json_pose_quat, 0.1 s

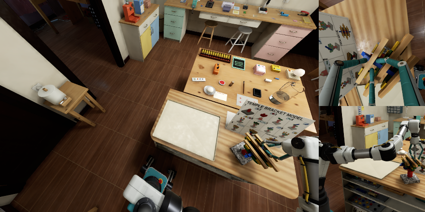R 647 -527 192, 15 -2 -99, -80 59 -14, 30, tips 0 -23 199, 17 11 199, -18 11 199. Base. Camera 221 23 931, 41 25 -88, 50 -87 -1
{"arm": {"position": [0.647, -0.527, 0.192], "rotation": [0.064, -0.451, 0.889, -0.044], "gripper": 0.030, "thumb": [0.000, -0.023, 0.199], "index": [0.017, 0.011, 0.199], "middle": [-0.018, 0.011, 0.199]}, "base": [0.000, 0.000, 0.000]}

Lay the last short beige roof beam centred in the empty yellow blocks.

{"arm": {"position": [0.646, -0.527, 0.196], "thumb": [0.000, -0.022, 0.199], "index": [0.018, 0.011, 0.200]}}
